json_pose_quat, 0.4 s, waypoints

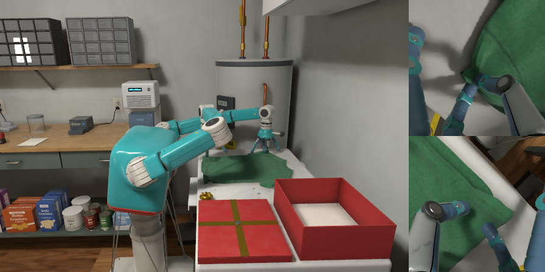R 322 68 49, -1 0 -100, 5 100 0, 24, tips 0 -19 123, 93 0 111, 0 18 122, -95 0 109. L 636 163 21, 1 -1 -100, 19 -98 1, 0, tips 0 5 123, 75 0 122, 0 -7 125, -76 0 122. Base. Camera 306 -1214 529, 0 96 -29, 100 -1 -2
{"right": {"position": [0.322, 0.068, 0.049], "rotation": [0.003, -0.024, -1.000, -0.001], "gripper": 0.024, "thumb": [0.000, -0.019, 0.123], "index": [0.093, 0.000, 0.111], "middle": [0.000, 0.018, 0.122], "ring": [-0.095, 0.000, 0.109]}, "left": {"position": [0.636, 0.163, 0.021], "rotation": [0.005, 0.996, 0.093, 0.004], "gripper": 0.000, "thumb": [0.000, 0.005, 0.123], "index": [0.075, 0.000, 0.122], "middle": [0.000, -0.007, 0.125], "ring": [-0.076, 0.000, 0.122]}, "base": [0.000, 0.000, 0.000]}

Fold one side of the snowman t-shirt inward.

{"right": {"position": [0.326, 0.104, 0.038], "rotation": [0.002, -0.023, -1.000, -0.003], "gripper": 0.027, "thumb": [0.000, -0.021, 0.123], "index": [0.097, 0.000, 0.108], "middle": [0.000, 0.020, 0.123], "ring": [-0.097, 0.000, 0.109]}, "left": {"thumb": [0.000, -0.030, 0.088], "index": [0.076, 0.000, 0.121], "middle": [0.000, 0.038, 0.064], "ring": [-0.075, 0.000, 0.122]}, "base": [0.000, 0.000, 0.001]}
